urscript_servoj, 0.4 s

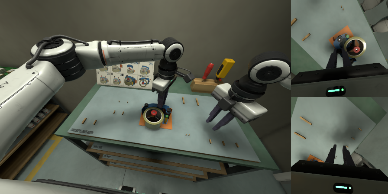R joints 94 58 -89 118 95 -93 125, 394 -246 92, -1 0 -100, -91 -42 0, 27. L joints 97 5 -94 76 97 -89 -48, 478 -28 92, 0 0 -100, -88 47 0, 18. Torso joints 344. Base. Head 8 45. Camera 150 10 465, 70 9 -71, 13 -99 0
servoj([1.6479, 1.0209, -1.5505, 2.0651, 1.6516, -1.6305, 2.1872]) # right
rq_move(202) # right
servoj([1.6924, 0.0903, -1.6346, 1.3241, 1.7010, -1.5467, -0.8361]) # left
rq_move(218) # left
set_torso([0.344])
set_base([0.000, 0.000, 0.0000])
set_head([0.1311, 0.7926])

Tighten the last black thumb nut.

servoj([1.6502, 1.0189, -1.5489, 2.0624, 1.6545, -1.6334, 2.1867]) # right
servoj([1.6728, 0.0918, -1.6077, 1.3183, 1.6793, -1.5659, -1.6994]) # left
rq_move(238) # left
set_torso([0.343])
set_base([0.000, 0.000, -0.0002])
